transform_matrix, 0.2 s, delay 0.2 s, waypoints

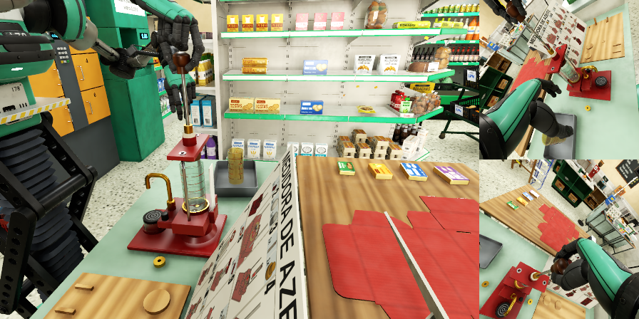R 476 -1 1207, 1 0 -100, 100 0 1, 19, tips 14 29 124, 23 62 125, 6 63 125, -10 43 56, -22 42 51. L 376 187 1056, 0 0 -100, -64 77 0, 76, tips 15 -1 124, 24 -92 126, 6 -92 125, -10 -41 66, -21 -39 60. Camera 691 -558 1255, -16 90 -41, 99 17 -1
right matrix: 0.000 1.000 0.005 0.476 1.000 0.000 -0.001 -0.001 -0.001 0.005 -1.000 1.207; gripper: 0.019; thumb: 0.014 0.029 0.124; index: 0.023 0.062 0.125; middle: 0.006 0.063 0.125; ring: -0.010 0.043 0.056; little: -0.022 0.042 0.051
left matrix: -0.766 -0.643 0.003 0.376 -0.643 0.766 -0.002 0.187 -0.001 -0.003 -1.000 1.056; gripper: 0.076; thumb: 0.015 -0.001 0.124; index: 0.024 -0.092 0.126; middle: 0.006 -0.092 0.125; ring: -0.010 -0.041 0.066; little: -0.021 -0.039 0.060

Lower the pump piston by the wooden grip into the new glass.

right matrix: -0.009 1.000 0.004 0.476 1.000 0.009 -0.002 -0.002 -0.002 0.004 -1.000 1.209; gripper: 0.003; thumb: 0.016 0.039 0.121; index: 0.022 0.056 0.123; middle: 0.006 0.056 0.122; little: -0.021 0.041 0.051
left matrix: -0.766 -0.643 0.003 0.376 -0.643 0.766 -0.002 0.187 -0.001 -0.003 -1.000 1.057; index: 0.024 -0.093 0.126; ring: -0.010 -0.041 0.065
